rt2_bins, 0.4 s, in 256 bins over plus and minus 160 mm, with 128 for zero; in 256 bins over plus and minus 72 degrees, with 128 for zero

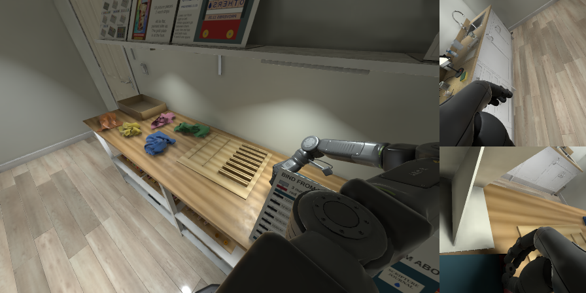R 162 -535 66, -1 0 -100, 50 87 -1, 13, tips 15 34 124, 24 61 125, 7 62 125, -10 40 60, -21 39 54. L 275 381 343, 0 0 -100, -87 -50 0, 96, tips 15 12 123, 21 -106 124, 4 -106 125, -13 -107 122, -28 -104 102. Base. Head -43 39. Camera 51 -60 619, 57 -53 -62, -68 -73 0

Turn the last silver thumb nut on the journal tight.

0 128 129 128 128 128 114 217 127 120 130 129 133 129 128 134 130 128 128 130 128 128 128 128 128 128 128 128 128 0 128 128 128 128 128 128 128 128 128 128 128 128 128 128 128 128 128 128 128 128
